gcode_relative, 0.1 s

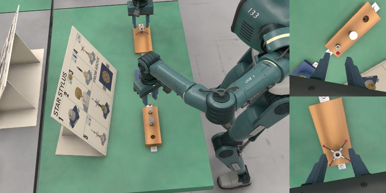R 498 -263 70, 1 4 -100, 100 1 1, 46. L 489 192 116, 0 0 -100, 85 53 0, 34. Base. Camera 536 1061 1310, -2 -59 -80, -100 6 -2

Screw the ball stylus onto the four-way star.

T1 G91 G1 X-0.2 Y-1.2 Z-0.4 A-0.1 B0.3 C0.1 S46.1
T2 G91 G1 X0.0 Y0.0 Z0.0 A0.0 B0.0 C1.2 S33.8
